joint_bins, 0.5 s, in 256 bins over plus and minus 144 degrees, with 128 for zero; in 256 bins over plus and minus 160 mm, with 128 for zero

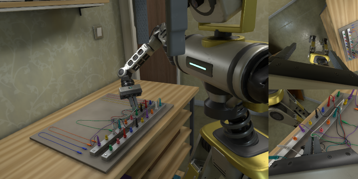R joints 65 110 -108 98 144 -72 -131, 179 -426 861, 1 75 -66, 100 -1 0, 6. L joints 160 40 -113 101 145 -106 58, 294 174 1268, 0 0 -100, 0 -100 0, 110. Torso joints 407. Base. Camera 411 460 1312, -24 -90 -36, -95 29 -10

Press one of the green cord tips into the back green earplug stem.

128 129 129 128 128 127 129 39 128 128 128 128 128 128 128 255 128 128 128 128
